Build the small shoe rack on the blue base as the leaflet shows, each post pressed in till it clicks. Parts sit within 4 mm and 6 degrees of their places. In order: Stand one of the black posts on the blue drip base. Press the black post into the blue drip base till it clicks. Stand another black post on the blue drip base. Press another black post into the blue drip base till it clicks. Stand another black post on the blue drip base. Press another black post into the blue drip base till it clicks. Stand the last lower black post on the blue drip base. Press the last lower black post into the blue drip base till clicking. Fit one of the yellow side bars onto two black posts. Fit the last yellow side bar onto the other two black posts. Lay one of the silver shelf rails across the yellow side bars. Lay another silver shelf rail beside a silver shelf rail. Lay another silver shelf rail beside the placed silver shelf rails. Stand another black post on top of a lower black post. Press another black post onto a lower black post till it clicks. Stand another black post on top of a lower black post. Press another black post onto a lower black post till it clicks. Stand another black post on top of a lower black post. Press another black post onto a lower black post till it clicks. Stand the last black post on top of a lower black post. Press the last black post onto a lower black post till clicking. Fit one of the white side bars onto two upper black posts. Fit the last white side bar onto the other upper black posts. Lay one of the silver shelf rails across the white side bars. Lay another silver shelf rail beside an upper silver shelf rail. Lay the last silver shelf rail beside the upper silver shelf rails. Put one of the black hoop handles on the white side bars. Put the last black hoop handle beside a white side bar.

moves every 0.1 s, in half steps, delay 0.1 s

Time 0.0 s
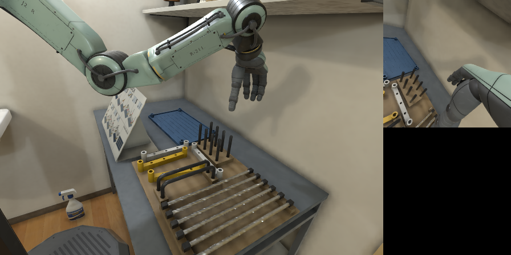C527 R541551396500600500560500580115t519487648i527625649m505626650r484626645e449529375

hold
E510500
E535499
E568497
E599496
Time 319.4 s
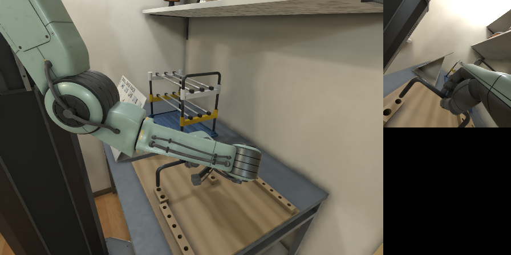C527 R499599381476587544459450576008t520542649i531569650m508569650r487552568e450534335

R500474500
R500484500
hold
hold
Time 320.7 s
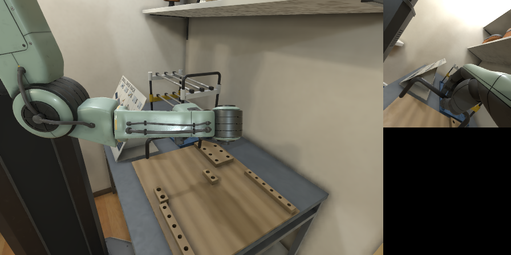C527 R489580394477587544463450578008t520542649i531569650m508569650r487552568e433538337

R450442570
R448444571503502502500
R450444572503502502500
R453444575t502517494
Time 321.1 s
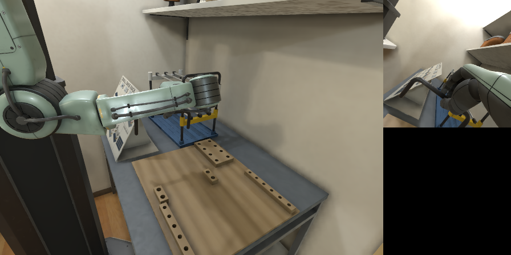C527 R477567409476586545465450579008t520542649i531569650m508569650r487552568e424539337

R454446578
R454448580
R458450583503500502500
R462450583
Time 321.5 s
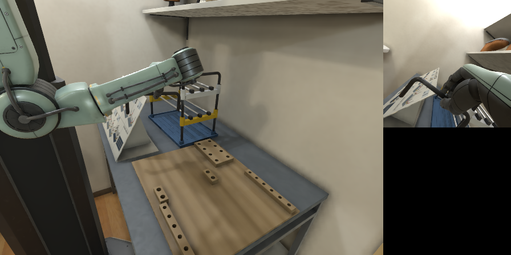C527 R465553428476586545466449579008t520542648i531569650m508569650r487552568e423539338

R463452586503498499500
R466456588
R468458592503498499500
R471462594503498499500
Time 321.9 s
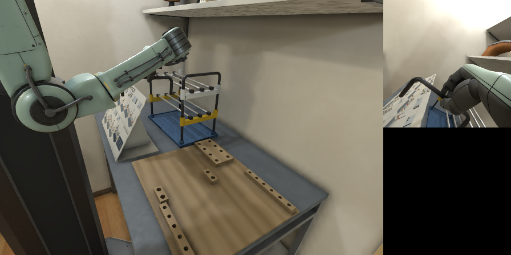C527 R458545445475586545465449579008t520542648i531569650m508569650r487552568e427538343

R476466598503496499500
R480470600504496498500
R486474602502496497500
R489478601502494497500
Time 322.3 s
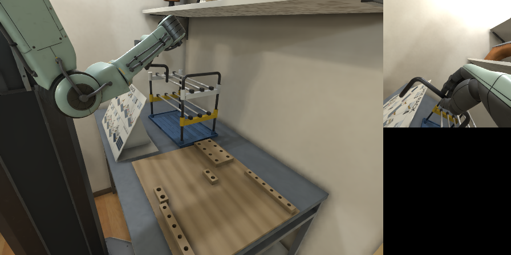C527 R452536468475586545462449577008t520542648i531569650m508568650r487552568e436534360

R493484605502492497500
R499490604503494495500
R503494592503494495500
R506498577502494497500
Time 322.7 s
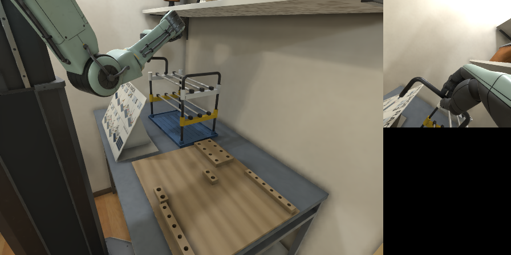C527 R450534488474586544457449574008t520542648i531569650m508568650r487552568e441529373

R509500557502494497500
R510500538
R506500519
R502500504501500498500
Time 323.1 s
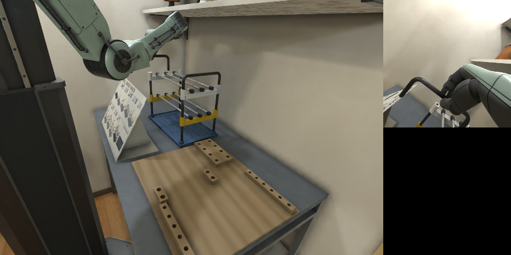C527 R452533502474586543452449572008t520542648i531569650m508568650r487552568e445522385

hold
hold
hold
hold
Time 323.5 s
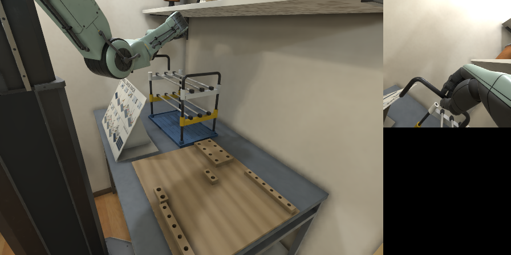C527 R452534502474586544452449572008t520542648i531569650m508568650r487552568e445522385

R500498500e501504503
R500498500e502510504
Re502514504
R500498500e504516505
Re503520507
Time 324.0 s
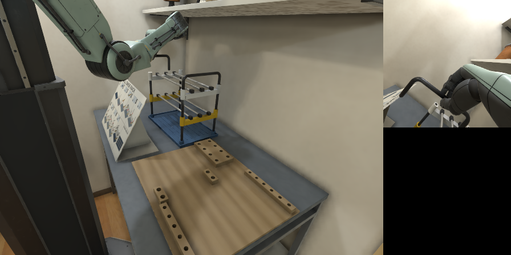C527 R452533502474586544452449572008t520542648i531569650m508568650r487552568e446524385

Re504522508
Re504524508
Re506526509
Re505528511
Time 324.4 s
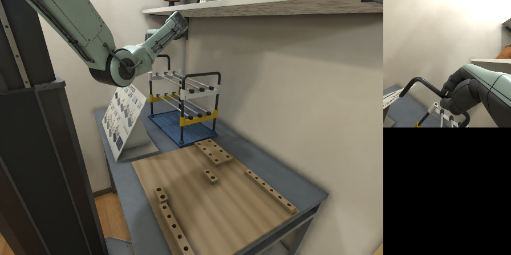C527 R452533502474586544452449572008t520542648i531569650m508568650r487552568e447530387

Re506530512
R500498500e506530512
Re508530513
Re508530513
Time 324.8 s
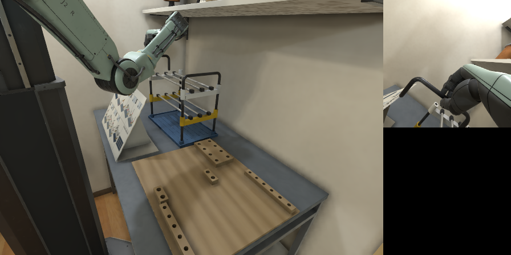C527 R452533502474586544452449572008t520542648i531569650m508568650r487552568e448535389

Re508530513
Re508528513
Re508526513
Re508526513
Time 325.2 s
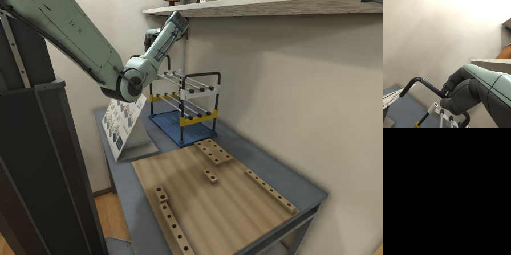C527 R452533502474586544452449572008t520542648i531569650m508568650r487552568e449541392

Re507526515
Re509526516
Re509526516
Re509526516
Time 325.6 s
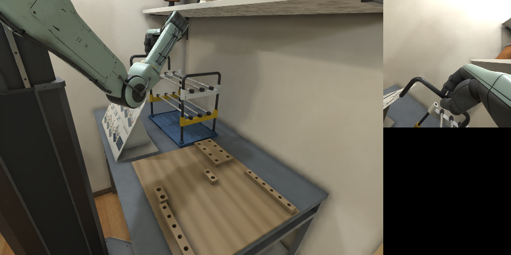C527 R452533502474586544452450572008t520542648i531569650m508568650r487552568e451547395

Re507524515
R500500500e506518512
Re506514509
R498502499e503512507
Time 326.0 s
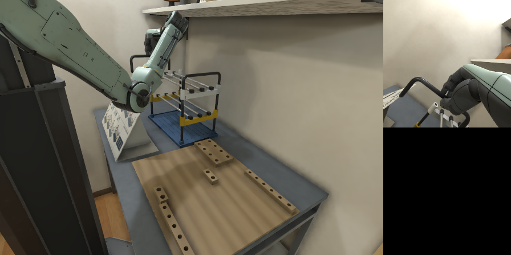C527 R452533502474586544452449572008t520542648i531569650m508568650r487552568e453552399

Re504510505
hold
Re502504501
hold
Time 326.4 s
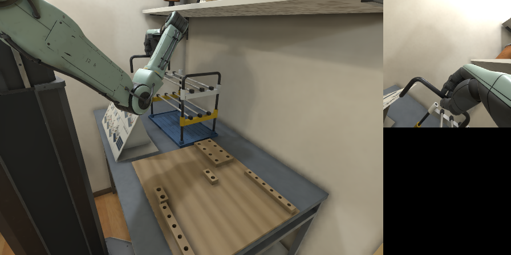C527 R452533502474586544452450572008t520542648i531569650m508568650r487552568e453554400

hold
hold
R499500504506498502500
R499500512512494501500
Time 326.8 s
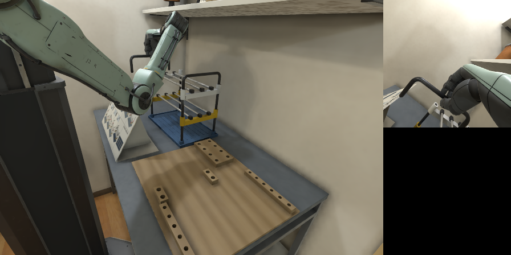C527 R452533502474586544452449572008t520542648i531569650m508568650r487552568e454554400

R502500521516492501500
R505498535518492502500
R512502560512494501500
R521508582
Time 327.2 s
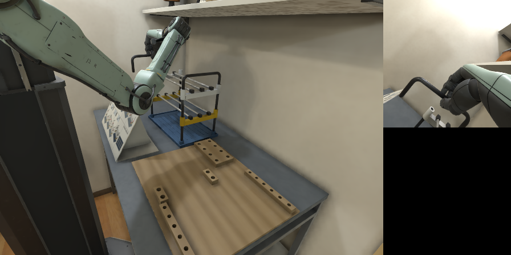C527 R452533507471581551449441563008t520542648i531569650m508568650r487552568e454554400

R525510587497500501500
R525510580494502498500i498491497m499492496
R528506573494504498500
R530504562494506498500
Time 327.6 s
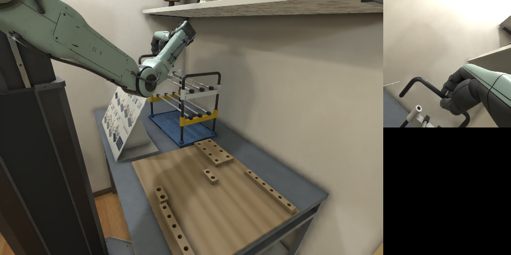C527 R457535525470581550448442563008t520542648i531569650m508569650r487552568e457540410

R531506553491508499500
R529506542489506498500
R527506531492506497500
R519502518
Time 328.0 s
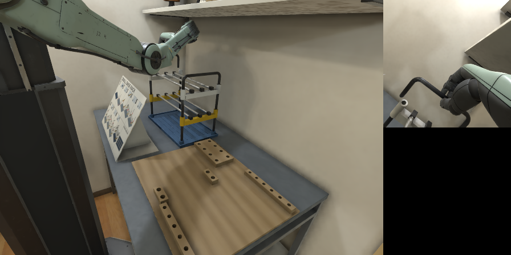C527 R464537537472585545450447568008t520542648i531569650m508568650r487552568e461524419

R508500506498502499500
hold
hold
hold
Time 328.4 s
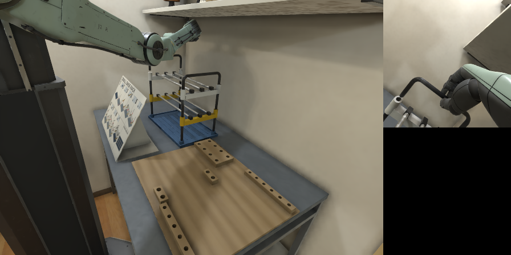C527 R466537539473586544451448570008t520542648i531569650m508568650r487552568e462519420

hold
hold
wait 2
R500502500
R500504500499498502500
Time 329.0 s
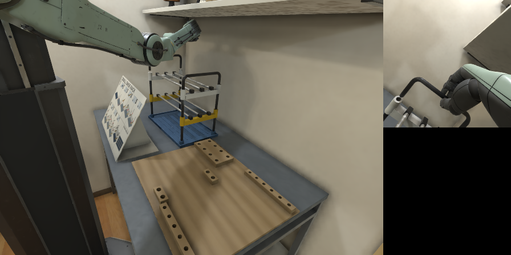C527 R466537539473586544451448570008t520542648i531569650m508568650r487552568e462519420

hold
R501500498
R499502497
R498504499
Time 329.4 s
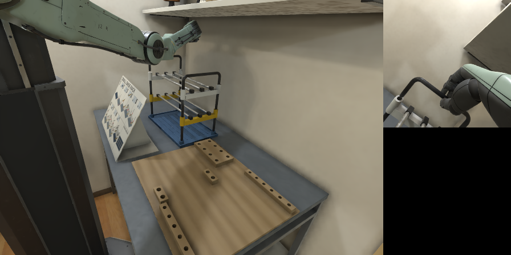C527 R466538539472586543451448570008t520542648i531569650m508568650r487552568e462518421

R500506500
R500508500
R500506500
R500506500
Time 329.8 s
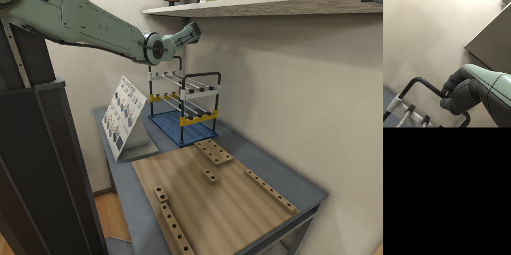C527 R466540539472586543451448570008t520542648i531569650m508568650r487552568e462518420

R500506500
R498506499
hold
hold
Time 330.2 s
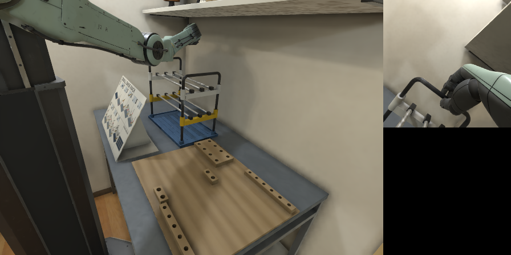C527 R466541539472586543451448570008t520542648i531569650m508568650r487552568e462519420

hold
R501504498
R501508498
R500510500
R500510500t500517495m500492497
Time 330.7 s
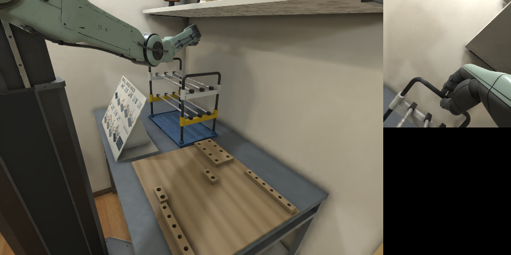C527 R466542539472586543451448570008t520542648i531569650m508568650r487552568e462519420

R498510499
R498510499t500513496i499493498m500494498
Rt500505499i500498499m499498499
Rt501500500i500501500m499500500
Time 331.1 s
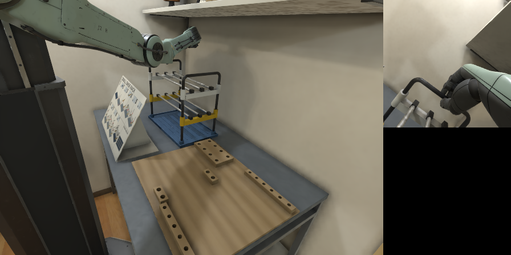C527 R466544539472586543451448570008t520542649i531569650m509569650r487552568e462520420

Rt500499500m499501500
Ri500501500
Rt500499499i500501500m500501499
Rt500498499i500503500m500503499
Rt500494499i500506500m500507499r500499503
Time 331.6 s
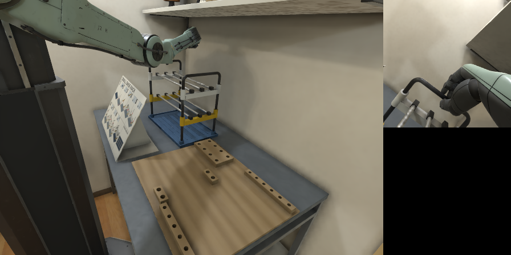C527 R466544539472586543451448570012t520539649i531571650m508570650r487552568e462520420

Rt500495500r500499506
Rt500497500m501504500r500499506
R501498498r500499507
R502488497r500499505
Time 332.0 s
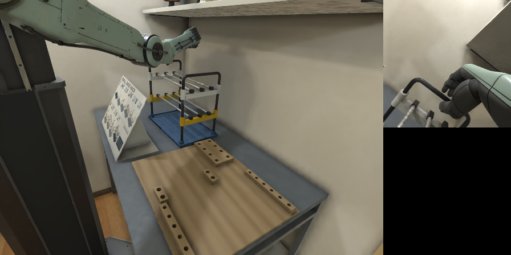C527 R466544539472586543451448570023t520535648i531577650m508577650r487550574e462520420

R502476494r500498505
R494474488
R485478480499498502500
R479488464499496502500
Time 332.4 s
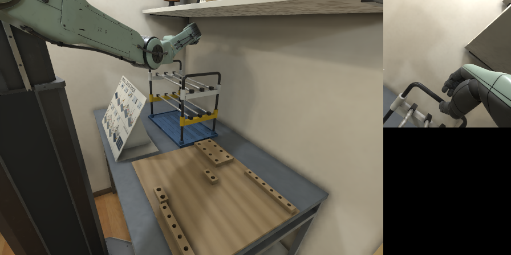C527 R466540537472586543451448570023t520535648i531577650m508577650r487548579e462521419

R477494448499496502500t500499500i500502500m500502500
R478500434498496503500t500495500i500505500m500506500
R479500425t500492500i500508500m500509500
R481502419t500490500i500510500m500510500
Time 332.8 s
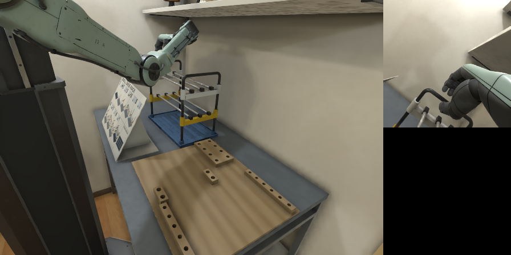C527 R460539523470586542450448570032t520530648i531582650m508582650r487548579e459539411

R482502417499498502500t500489500i500511500m500511500
R482502417t500489500i500511500m500511500
R482502417t500488500i500511500m500511500
R480502416t500491500i500509500m500508500
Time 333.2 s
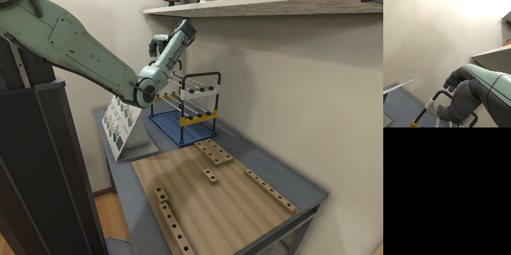C527 R457539507470586542450448569056t519519648i531594650m509594650r487548579e457550403

R480504416498500499500
R482504420499502497500
R485502427501502498500
R488502440
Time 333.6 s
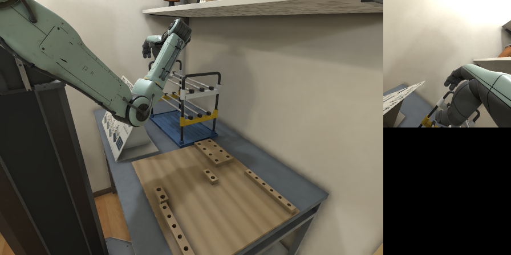C527 R453539489472586543450449570069t519512648i531601650m509600650r487548579e454561392

R491502457500500500500
R494502477
R498502492497500501500
hold
